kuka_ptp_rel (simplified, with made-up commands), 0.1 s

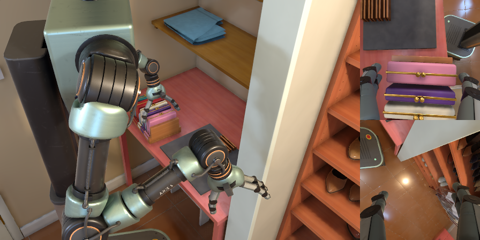R joints -23 18 142 12 -93 17, 362 -265 398, 41 0 -91, 91 -5 40, 126, tips 0 -75 146, 12 74 147, -12 74 147. L joints -28 39 76 70 -48 -8, 238 441 119, 16 -28 -95, -94 -34 -5, 126, tips 0 86 139, 12 -83 142, -12 -84 141. Torso joints 923. Base. Camera 112 -795 1185, 13 74 -66, 99 -17 0

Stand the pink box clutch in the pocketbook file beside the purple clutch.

L: PTP_REL {A1 -2.81, A2 2.68, A3 3.88, A4 0.87, A5 0.81, A6 3.01}
